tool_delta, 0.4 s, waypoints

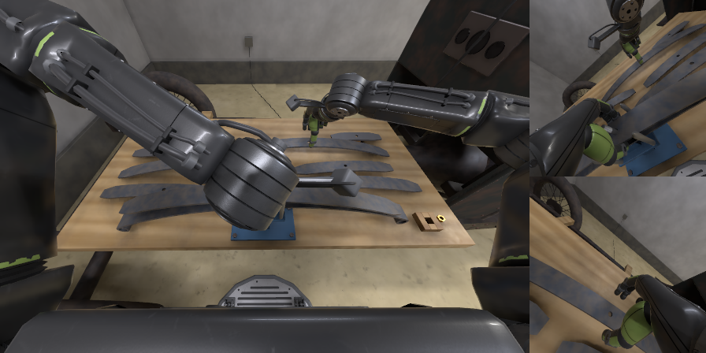R 146 372 460, 0 100 5, -2 -5 100, 64, tips 15 7 124, 24 86 125, 6 86 125, -10 40 66, -22 40 60. L -4 322 199, -3 100 2, 2 2 -100, 26, tips 15 -26 124, 24 -69 125, 6 -65 125, -10 -43 56, -22 -42 51. Base. Head 0 52. Camera 467, 0 79 61, 100 0 0

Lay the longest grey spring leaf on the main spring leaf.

R498500512500500501490t500505500i500494500m500495500r500500500l500500499 L500500501500500500494t501500500i500500501m500501500r500500500l501500500 B500500500
